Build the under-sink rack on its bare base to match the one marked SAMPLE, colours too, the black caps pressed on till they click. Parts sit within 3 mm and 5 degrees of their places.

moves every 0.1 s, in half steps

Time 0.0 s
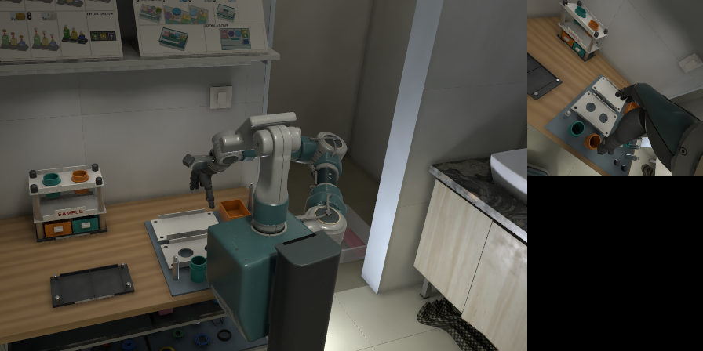C529 R473705579500600500447501585096t515488623i521606624m504606625r487607622l472604602e560671594

R499500497
B498503506
B493509520
R498498495 B485518539
B479525554
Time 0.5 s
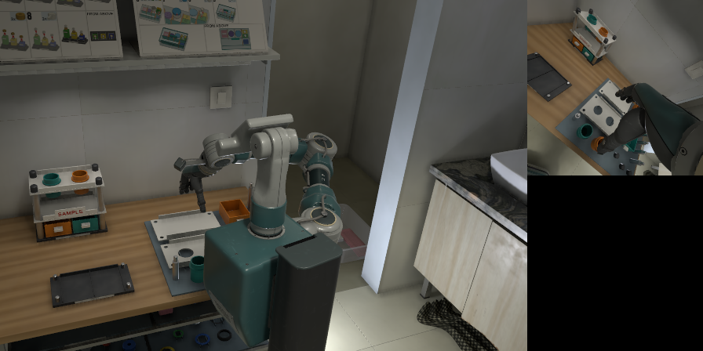C529 R464705571500600499442501581096t515488623i521606624m504606625r487607622l472604602e552671591

B477528560
B479525555
B484519542
B492509522
hold
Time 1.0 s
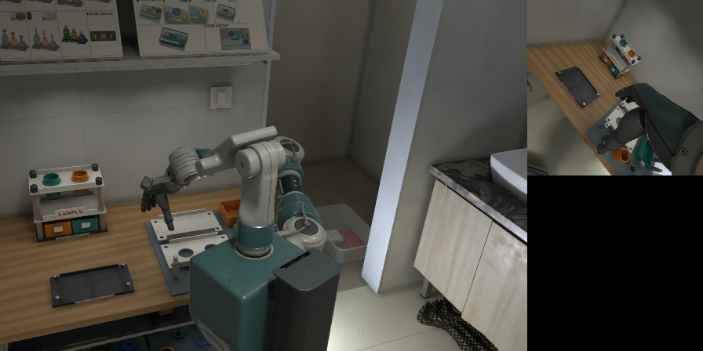C529 R447704547501600500430500572096t515488623i521606624m504606625r487607622l472604602e529671581

hold
hold
hold
hold
hold
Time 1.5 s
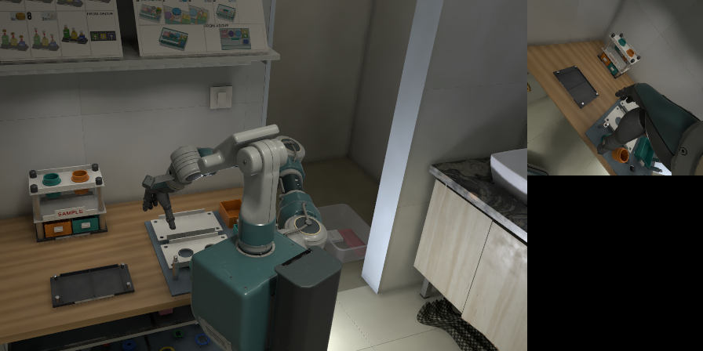C529 R448705548501600500430501572096t515488623i521606624m504606625r487607622l472604602e529671581

hold
hold
E496501
E479505
E455510
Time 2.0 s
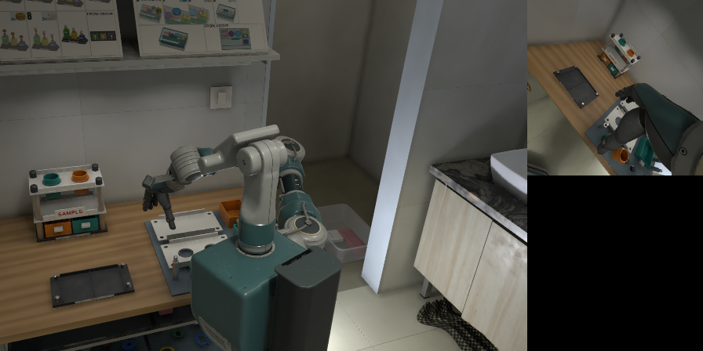C529 R448705549501600500430501572096t515488623i521606624m504606625r487607622l472604602e529671581

E438513
E442512
hold
hold
hold
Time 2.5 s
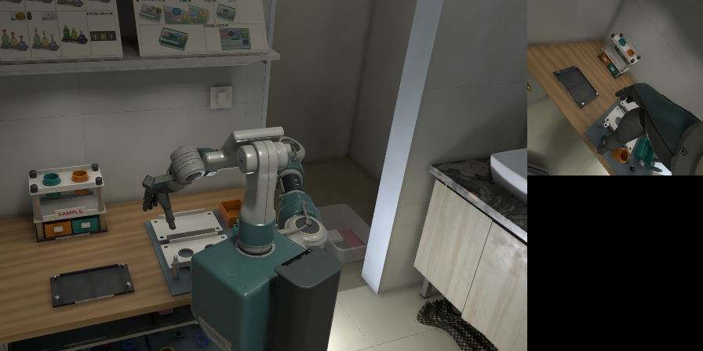C529 R448705549501600500430501572096t515488623i521606624m504606625r487607622l472604602e529671581

hold
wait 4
Ri501500500r500494501l500499500
Ri502500500m501500500r500467498l502482507
Rm502500500r502439474l505451500
Ri502500500r502446453l507438474
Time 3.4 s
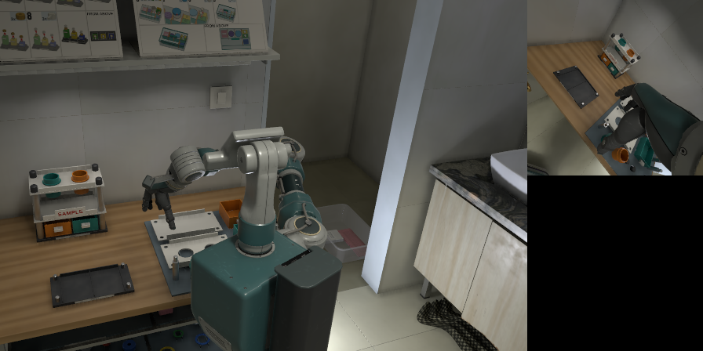C529 R448705549501600500430501572096t515488623i523605624m505606625r486568617l473581609e529671581

Rr504471452l505458454
Rr502494474l503487462
Rr500499492l501500483
Rr500500495l501500494
R500494500t500505501i500492501m500495500l500500496
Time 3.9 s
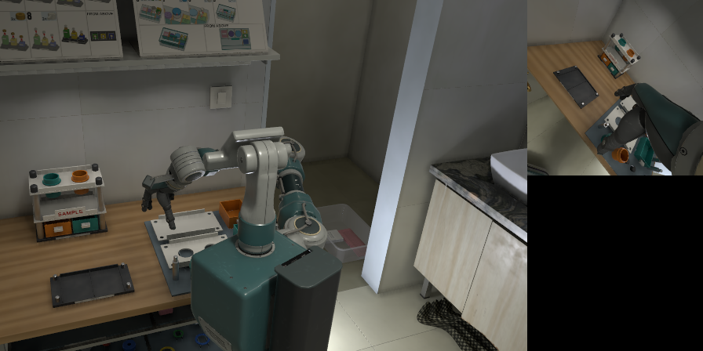C529 R448705549501600500430501572096t515488623i524605624m506606625r490540569l479539562e529671581

R504484506500502500500t500510501i500486501m500489500
R506494518500506500500t500511501i500486500m500488500l500500499
R509532530500508500500t500513500i500489500m500488500
R511570540500510500500t500512500i500488500m500488500
R514586545502510501500t500512500i500487500m500488500
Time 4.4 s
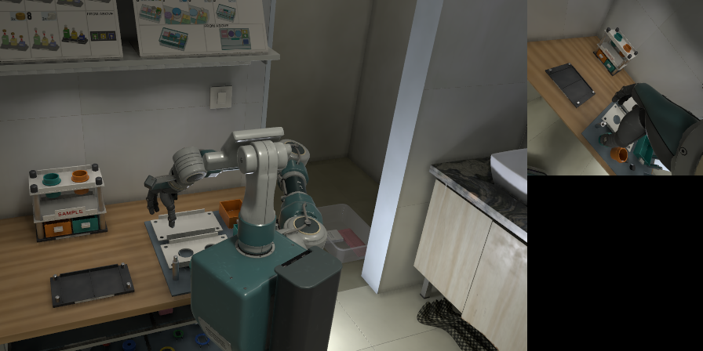C529 R449710555501600499434501575067t515505624i524585625m506589625r490540566l479539560e534675582

R514588545502510501500t500513500i500488500m500488500
R514588543502512501500t500511500i500493500m501488500e538544503
R512588542500512500500t500510500i500495500m501489500e535536500
R512586542502510501500t500502500i500496500m500495500
R511584540502510501500t500503500m500497500
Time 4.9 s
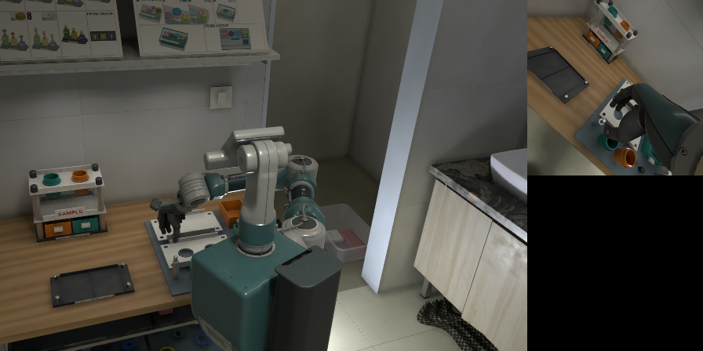C529 R453733567501600500442500581037t515520624i524572625m507572625r490540566l479539560e542685582

R511578531502508501500t500499500i500499500
R507566520500506500500t500507499i499497499m500495499r500501499l500500499
R503548508t500501500i499500500m500499500r500501500l501500500
R500528500t500504500i500498500m500498500
R499512497t500500501i501501500m500502500
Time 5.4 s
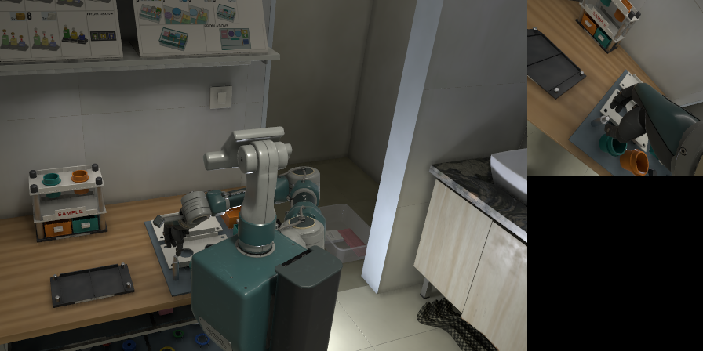C529 R455748572501600500445500584031t515523624i523569625m506569625r490540566l479539559e545693582

R499502497
Rt500499500
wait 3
R500498496
hold
R500496496
hold
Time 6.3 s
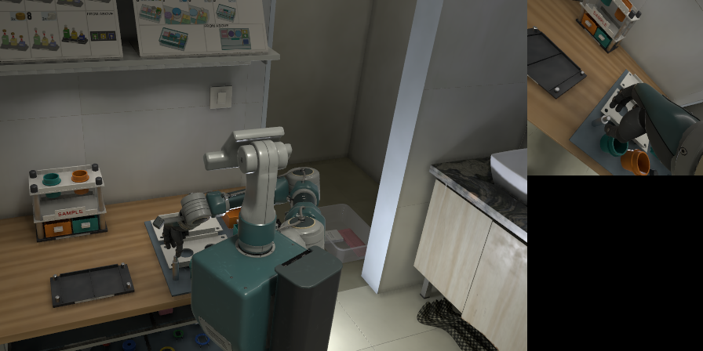C529 R454748572500600500445500584032t515523624i524570625m506570625r490540566l479539560e545693582

hold
hold
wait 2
R504518500
R508536501
R508548501e510514498
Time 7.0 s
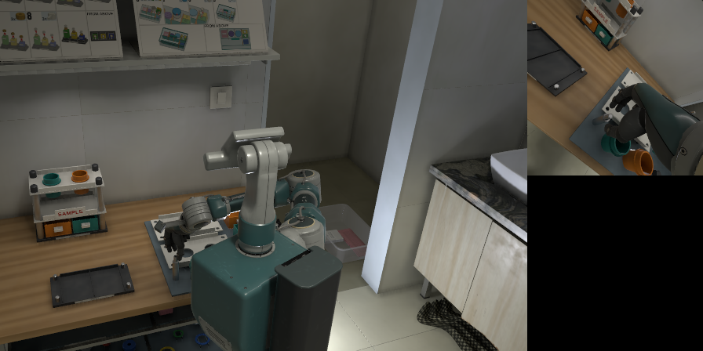C529 R455753572501600500445500584032t515523624i524570625m506570625r490540566l479539560e546695581

R503548499
R499546497
R499542497
R501526498
hold
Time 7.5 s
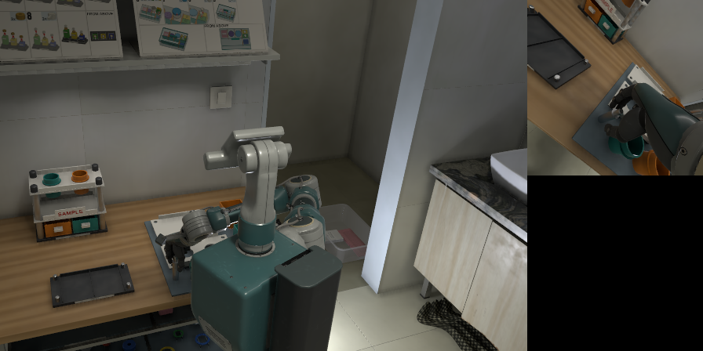C529 R456763573501600500445500584032t515523624i524570625m506570625r490540566l479539560e546699581

hold
hold
R499498497t500506500i500496500m500496500
hold
Rt500505500i500496500m500496500
Rt500505500i500496500m500496500
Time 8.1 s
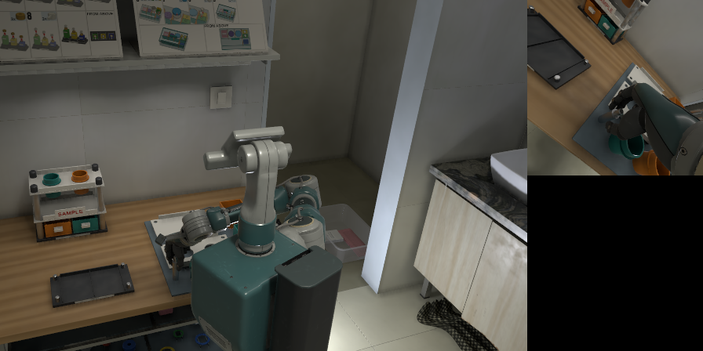C529 R456763572500600500445500584022t515529624i524566625m506566625r490540566l479539560e546699581

Ri500496500m500496500
Rt500504500i500496500m500496500
Rt500504500i500496500m500495500
Rt499500500i500496500m500495500
Rt500502499i499500500m500499500
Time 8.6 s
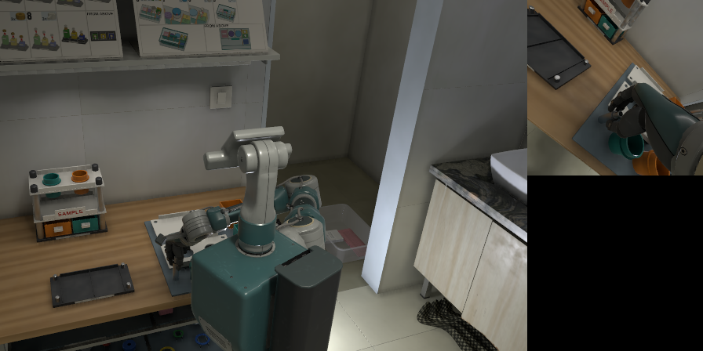C529 R455763573500600500445500584015t515531625i524560625m507561626r490540566l479539560e546699581

Rt500508498i499499500m500499499r500500499l500500499
Rt501513496i499498499m500497498r500500497l500500497
Rt501512496i499495498m499495497
R499486497t501511497i499494498m499493497r500500497l501500497
R499460497r500500497l501500497
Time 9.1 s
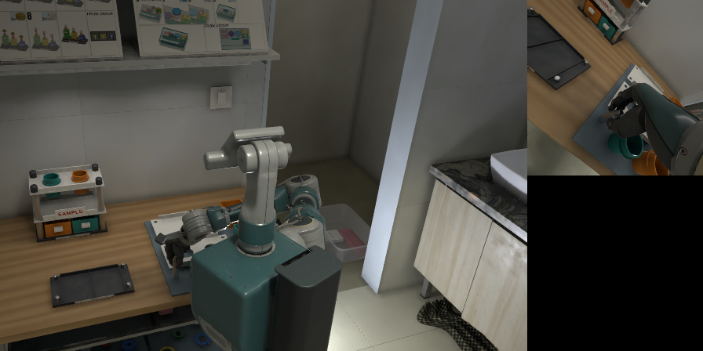C529 R455761573500600500445500584012t516534624i524561625m506562625r490540563l479539556e546698581

R481442494500498500500t500510497r500500497
R450444490500494500500t500511497r500500497l500500498e460478507
R417460486500490500500m500494498r500500497l500500498e429484504
R398478485500488500500e409494498
R390490484500486500500e407500493
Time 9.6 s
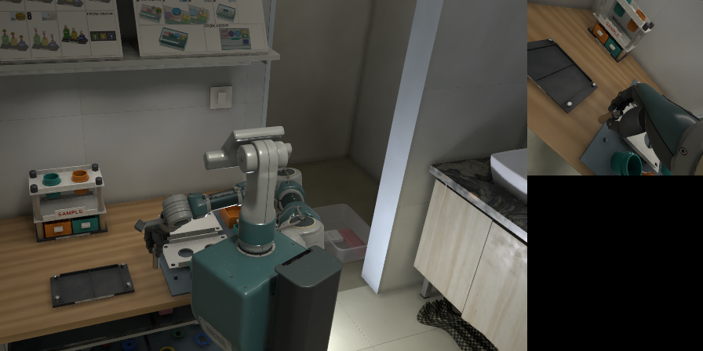C529 R438751570501600500439501579012t515534624i524561625m506562625r491540559l479539553e533694582

R389494481502486501500r499501498l500501499e401498486
R390492482501486503500
R390494482501488503500
R390494484502488501500r500501499l500501499
R388496483502486501500
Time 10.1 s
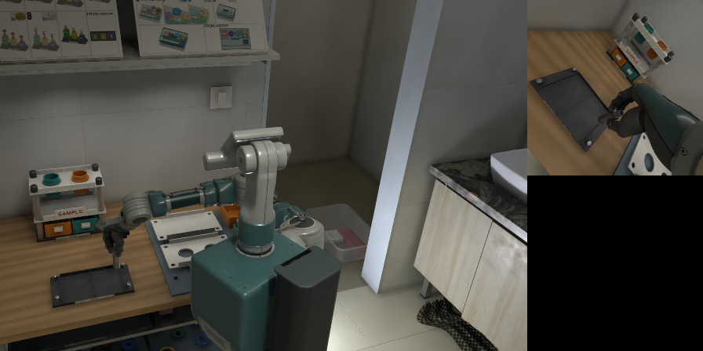C529 R409750567501600500430500572012t515534624i524561625m506562625r490541557l478541551e508695576

R388496483499486502500e410498457
R390496484499486502500r500502499l500501500
R390494484501486503500
R390494484502486501500
R393498485502488501500
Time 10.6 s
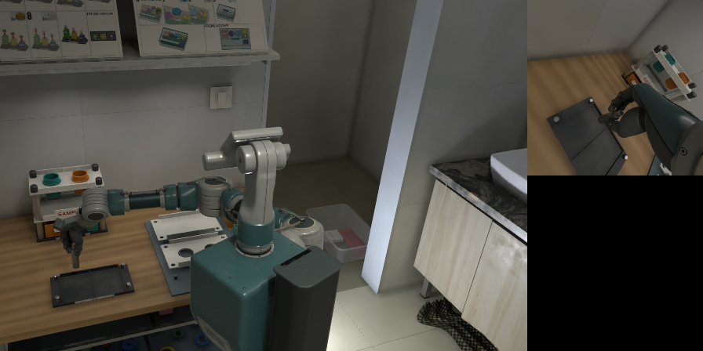C529 R380749563501600499422501562012t515534624i524561625m506562625r490543556l478542551e484694562

R401502486501490503500
R427514488501492503500
R460524492
R487526499
hold
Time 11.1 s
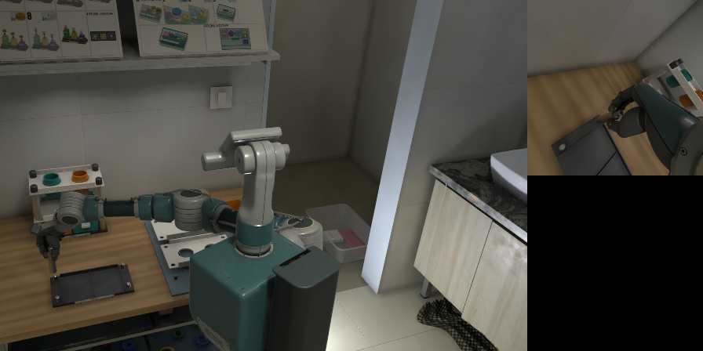C529 R367753561501600500419501558012t515534624i524561625m506562625r490543556l478542551e470696547

hold
hold
R502498496502498501500
hold
hold
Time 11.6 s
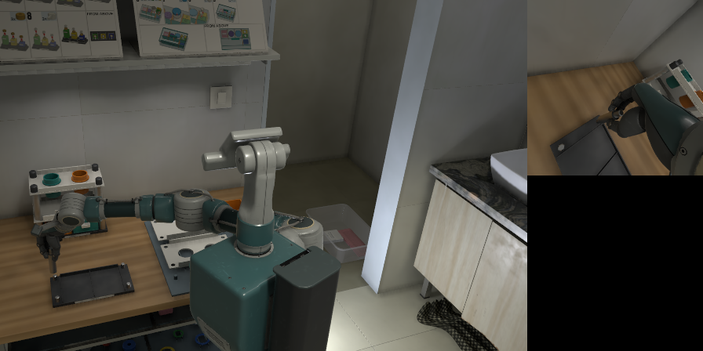C529 R367753561500600500418500558012t515534624i524561625m506562625r490543556l478542551e470697547

R503500499t499510497
hold
hold
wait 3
R503498497
hold
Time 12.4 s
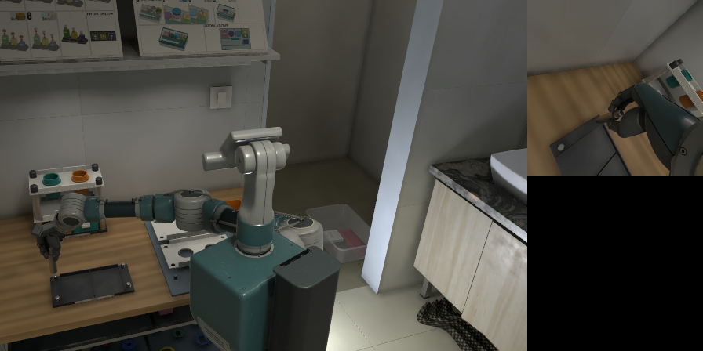C529 R367754561500600500418500558012t515534624i524561625m506562625r490543556l478542551e471697547

hold
hold
R499506502499500497500
R499514506497500497500
R499518506
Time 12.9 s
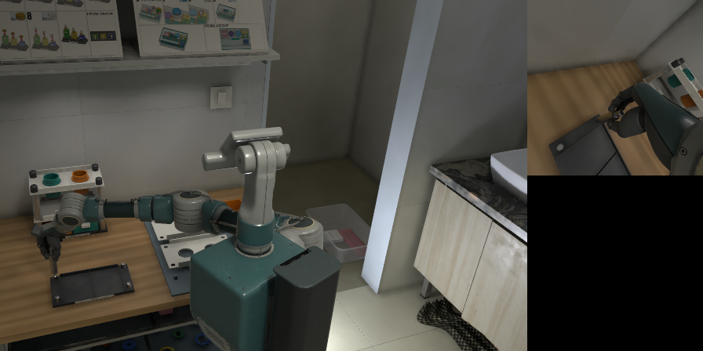C529 R367755562501600499418502558012t515534624i524561625m506562625r490543556l478542551e470697545

R501514503501500498500
R501512498501500498500
R502512496
R502514496
R503516499
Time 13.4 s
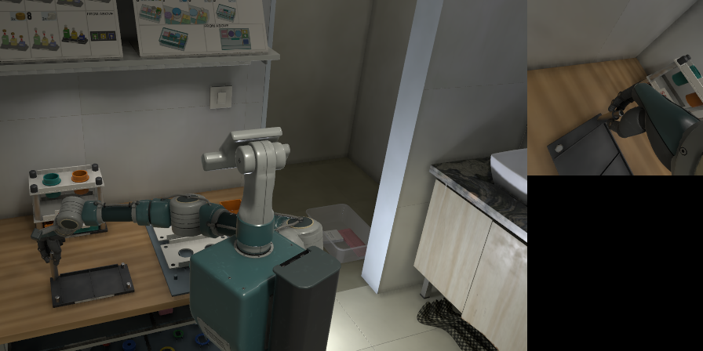C529 R366759563503600499418503558012t515534624i524561625m506562625r490543556l478542551e468699543

R503518499
R503516497
R502510496
hold
hold
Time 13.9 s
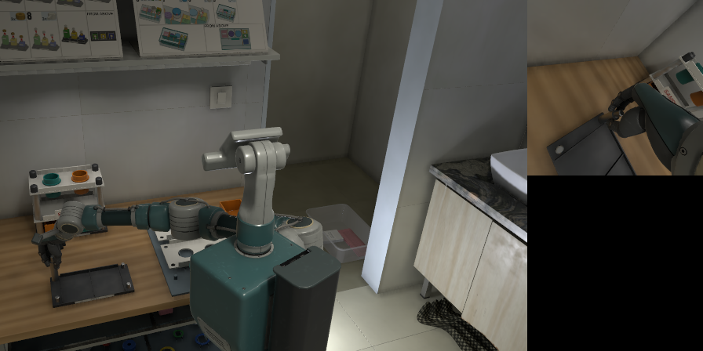C529 R366762563502600499418502558012t515534624i524561625m506562625r490543556l478542551e468701542

hold
Rt500505499i500497500m500496499
Rt499500500i500499500m500499500
Rt500499500i500501500m500501500
Rt500499500i500502500m500502500
R503500497t500499500i500503500m500503500
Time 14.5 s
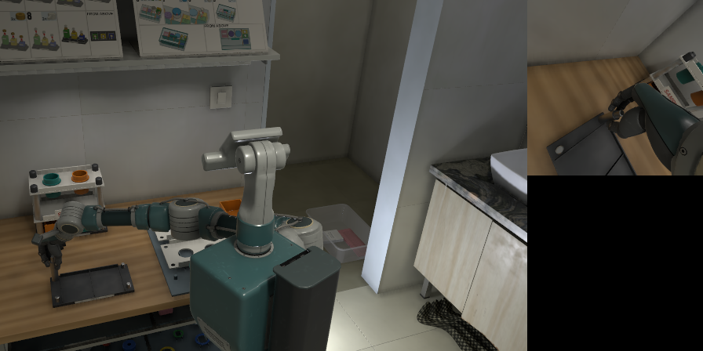C529 R366762563503600499418503558016t514532625i524563626m506564626r490543556l478542551e468701542

Rt500498500i500503500m500503500
Rt500492500i500508500m500507500r500498504l501498502
Rt501492500i500506500m500505500r500499503l500499503
Rr500498507l501498506
Rr500499505
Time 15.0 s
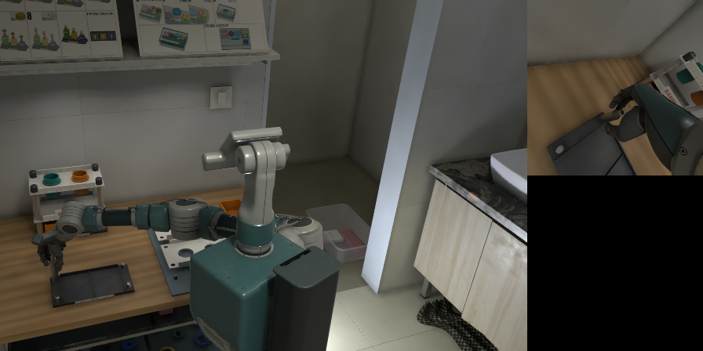C529 R366762563503600499418503558031t515524625i524570625m506570626r490541562l479540556e468701542

Rr500500504l500500503
Rr500500502l500500502
R503484497r500500502l500500502
R503458497e502478510
R509434499500502500500r500499501e508462523
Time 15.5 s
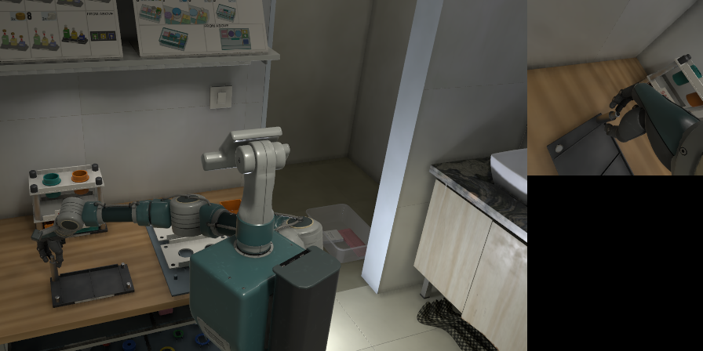C529 R366757563502600499419502558032t515523625i524570625m506570626r490541565l478539559e469699544

R520418504500504500500
R544430514500510500500
R576458526500518500500
R600486536500522500500
R609494540500524500500e585494577
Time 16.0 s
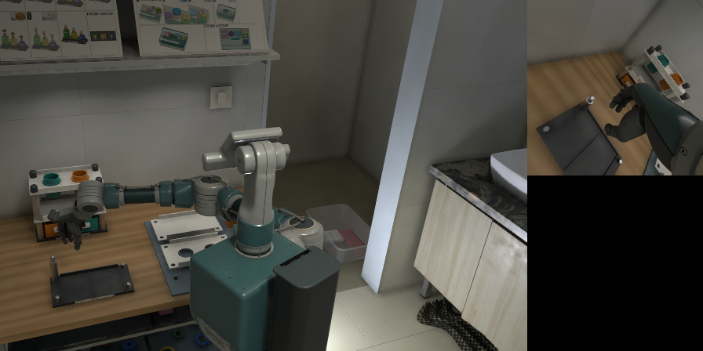C529 R383745569501600500427501568032t515523625i524570625m506570626r490540566l478539559e481692560

R610498538498526499500e583492566
R608498537498526499500
R606500536501524498500
R605500538501524498500
R607500539499524497500
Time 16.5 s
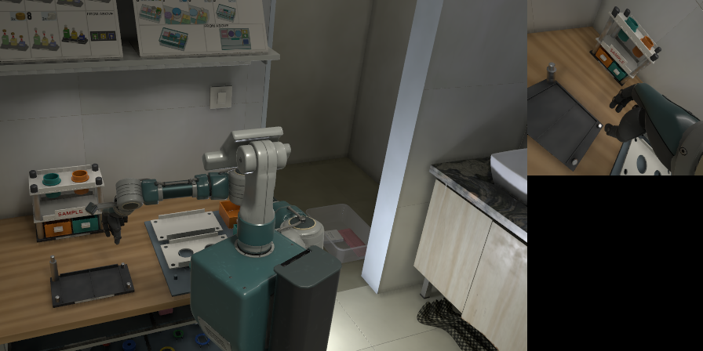C529 R411745579501600499444501583032t515523625i524570625m506570626r490540566l478539559e504691575

R607500539498526499500e584496532
R608500537500526500500e589496527
R606498536501526498500e585496521
R605500538501524498500e589500516
R605498538501524498500e589496512
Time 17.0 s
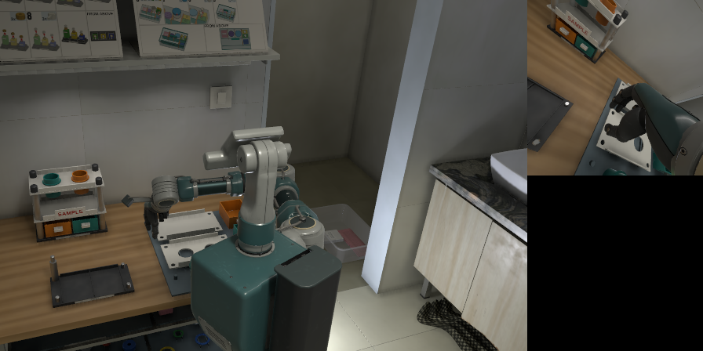C529 R438745589500600500463501593032t515523625i524570625m506570626r490540566l478539559e527691581

R607498539500526500500e586496506
R606498536498526499500e586492502
R605498538499524497500
R605498538501524498500
R606498536500524500500
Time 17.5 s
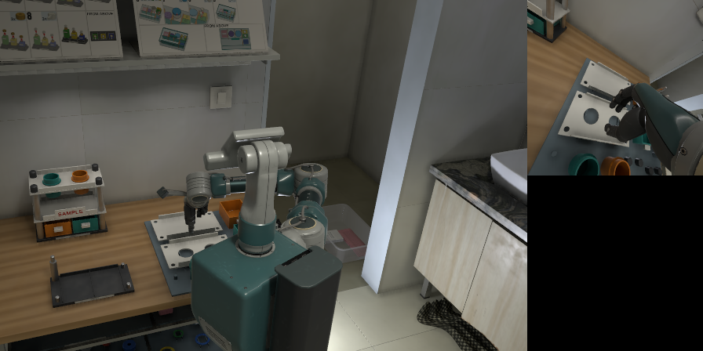C529 R466744600500600499485501599032t515523625i524570625m506570626r490540566l478539559e550689582

R606498536500526500500
R606498536501526498500
R605498538501524498500
R605498538500524500500
R605498538500524500500
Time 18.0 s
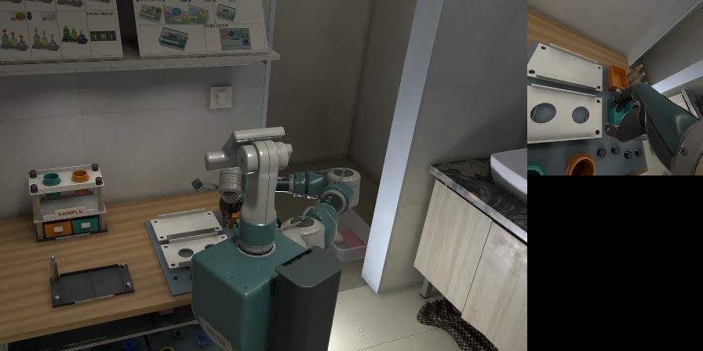C529 R493744610500600499508501600032t515523625i524570625m506570626r490540566l478539559e572688575

R606498536501526498500
R604496536501526498500
R604498536502524501500
R605498538502524501500
R602502537500524500500
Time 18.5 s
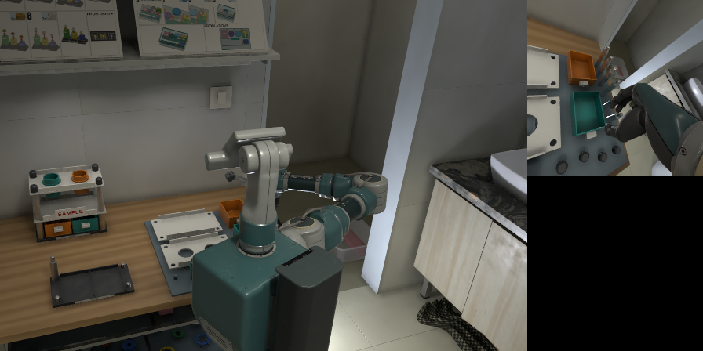C529 R521744620500600500529500596032t515523625i524570625m506570626r490540566l478539559e589686566

R591508532500522500500
R567518522501516498500
R535528510
R512526503
R501514498
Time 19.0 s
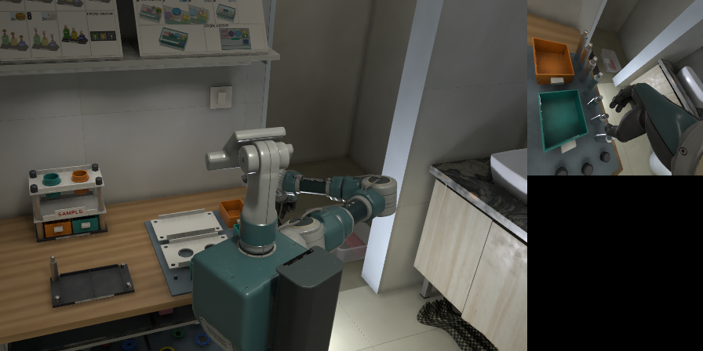C529 R533749625500600500538500593032t515523625i524570625m506570626r490540566l478539559e595685561

R499502497502502501500
R500498496
R500498496500500500500
hold
hold
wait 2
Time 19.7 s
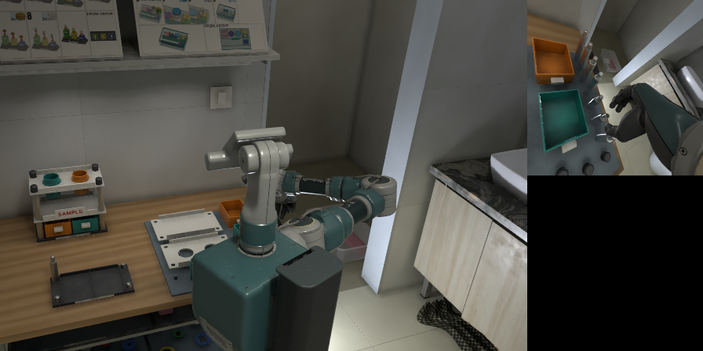C529 R532749625500600500538500592032t515523625i524570625m506570626r490540566l478539559e595685561

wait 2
R499498497
hold
R499498497
R499498497
hold
R499500497
R500516500
R500532500
R500542500
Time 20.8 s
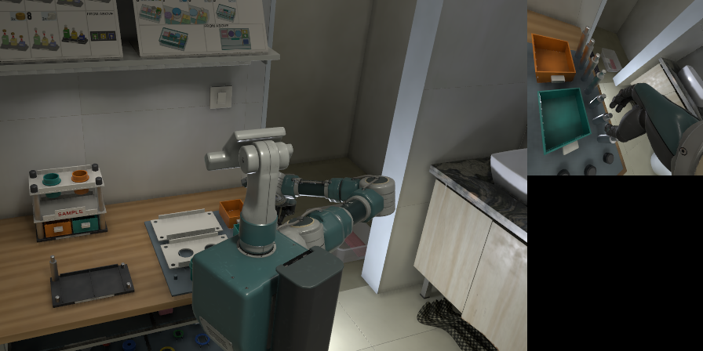C529 R532754625500600500538500592032t515523625i524570625m506570626r490540566l478539559e594685562

R500544500
R499544497
R499538497
R500522496
hold
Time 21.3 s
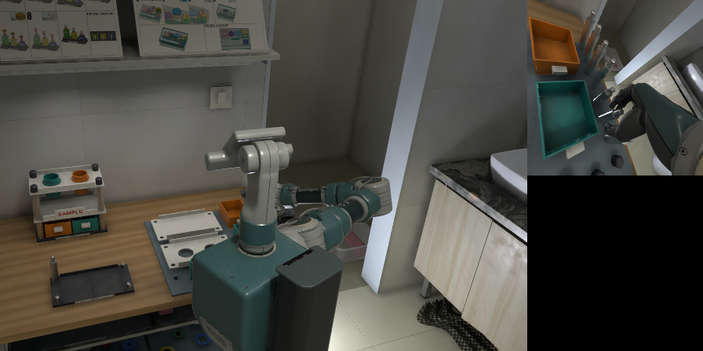C529 R532763625500600500538500592032t515523625i524570625m506570626r490540566l478539559e592687564

hold
R501498498
Rt500504500i500497500m501497500
Rt500506500i500495500m501494500
Rt500506500i500495500
Rt500505500i500495500m500494500
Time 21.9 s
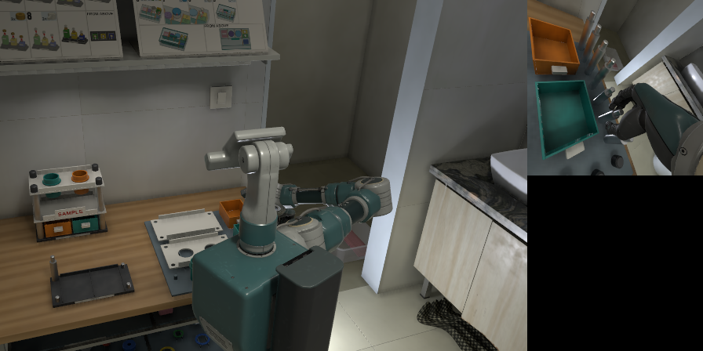C529 R532763625500600500538500592022t515529625i524566625m507565626r490540566l478539559e592687564

Rt500505500i500495500m500494500
Rt500505500i500494500m500494500
Rt500501500i500494500
Rt500504499i499498500m499498499
Rt500509497i499498499m499496498r500501499l500500499
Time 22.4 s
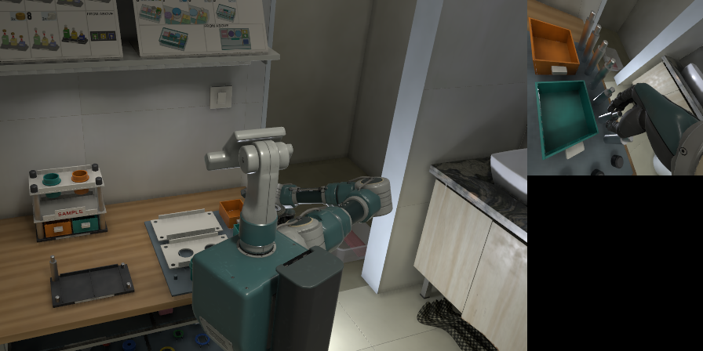C529 R532763625500600500538500592014t515531625i524560626m507560626r490540566l478539559e592687563

Rt501514496i499496498m499495497r500500497l501500497
R499494497t501513496
R499472497i499493497m500493497r500500497l501501497
R498444495r500500497
R491422490500498500500r500500497l500500498
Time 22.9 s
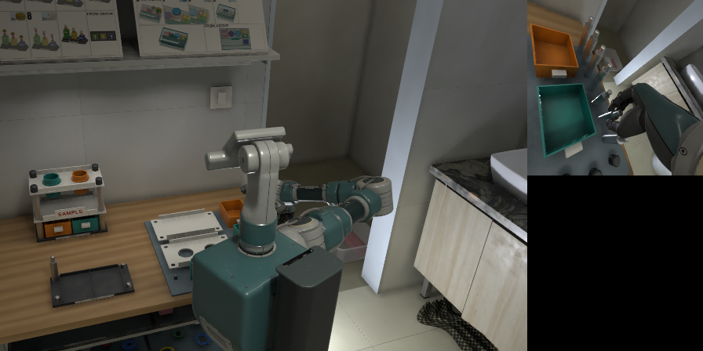C529 R532758625500600500538500592012t515533624i524561625m506559625r490540562l479540555e593686563

R477416484500494500500i498493498m500494498r500500497l500500498
R446436468500486500500
R420464453500478500500r500501497l500501498
R404488444500474500500
R401498443500474500500
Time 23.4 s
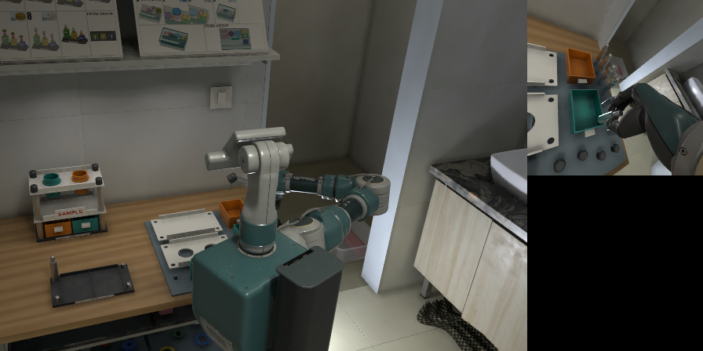C529 R517744617500600500525500597012t515533624i524561625m506559626r490541557l479541552e589686565

R401502443500474500500r499501499l500501498e449500537
R401502443500474500500e446494536
R401500443500472500500
R401504441500472500500r500502499
R401502441500474500500
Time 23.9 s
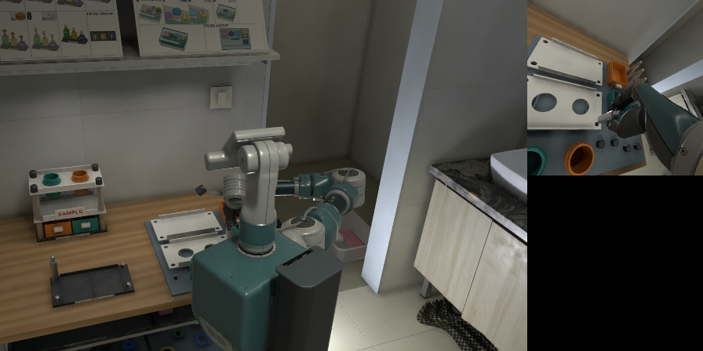C529 R491745603500600500501500600012t515533624i524561625m506559626r490542556l478542551e574688575

R401502441500474500500
R401502441499472502500
R401502443499472502500e420510520
R401502443500474500500e416504519
R401502443500474500500e409502514
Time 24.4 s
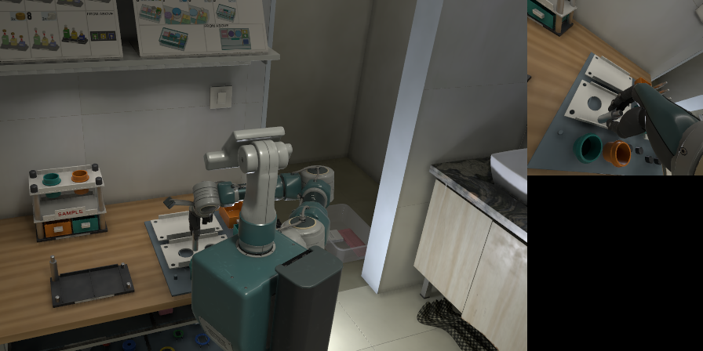C529 R466746588500600500477500597012t515533624i524561625m506559626r490543556l478542550e552690581

R401502441500474500500
R401502441499474502500
R401502441501472503500
R402502443502472501500
R402502443500474500500e411502488
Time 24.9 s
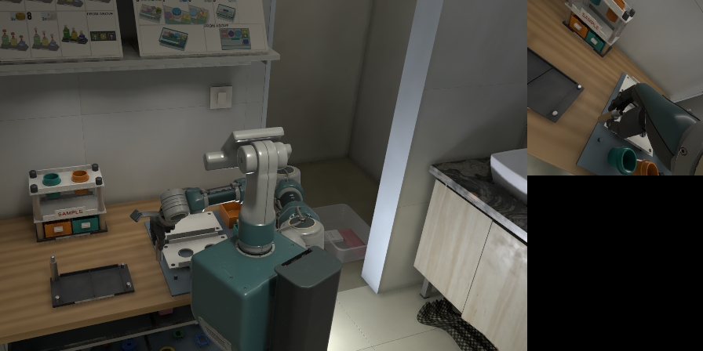C529 R440747574500600500455500589012t515533624i524561625m506559626r490543556l478542550e529693581

R401502443499474502500e409498483
R401500441501474503500t499512496
R401502441502472501500
R401502443500472500500
R402502443499474502500e421500466
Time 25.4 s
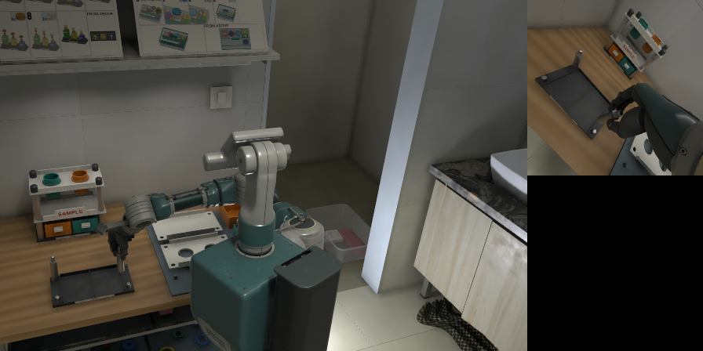C529 R414748560501600500435501576012t514533624i524560625m506559626r490543556l478542550e506694575

R403502441499474502500
R403502441501474503500
R401502441502474501500
R402502443502474501500
R410506446499476502500e429506442
